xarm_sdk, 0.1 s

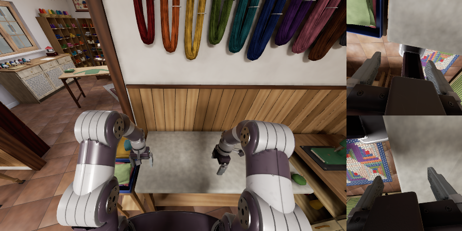R 389 -249 1069, -7 6 -100, 100 1 -7, 94. L 388 188 1071, -13 0 -99, 1 -100 0, 94. Base. Camera 40 11 1721, 78 0 -63, 0 -100 1
right.set_servo_cartesian([389.3, -249.0, 1069.4, -175.7, -3.2, 90.3])
right.set_gripper_position(849)
left.set_servo_cartesian([388.2, 187.5, 1070.7, -179.9, 7.5, 0.6])
left.set_gripper_position(850)
base.move(0.0, 0.0, 0.0)

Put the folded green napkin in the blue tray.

finish()
